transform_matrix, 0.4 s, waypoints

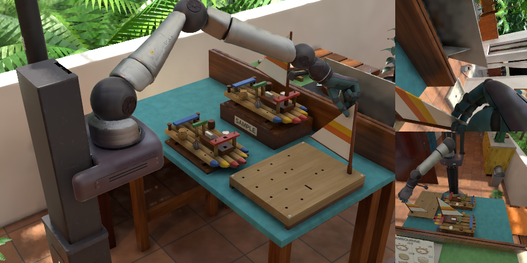R 741 -213 258, -1 -57 -82, 100 -1 0, 0, tips 15 37 124, 23 51 125, 6 51 125, -10 40 64, -21 39 58. Base. Camera -421 -1022 986, 51 70 -50, 80 -60 -3
matrix: 0.007 1.000 -0.007 0.741 0.818 -0.009 -0.575 -0.213 -0.575 -0.002 -0.818 0.258; gripper: 0.000; thumb: 0.015 0.037 0.124; index: 0.023 0.051 0.125; middle: 0.006 0.051 0.125; ring: -0.010 0.040 0.064; little: -0.021 0.039 0.058
base: 0.000 0.000 0.000

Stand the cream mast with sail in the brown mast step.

matrix: 0.006 1.000 -0.007 0.741 0.818 -0.009 -0.575 -0.213 -0.575 -0.002 -0.818 0.276; thumb: 0.015 0.043 0.122; index: 0.022 0.048 0.124; middle: 0.006 0.047 0.123; ring: -0.010 0.040 0.059; little: -0.020 0.040 0.055
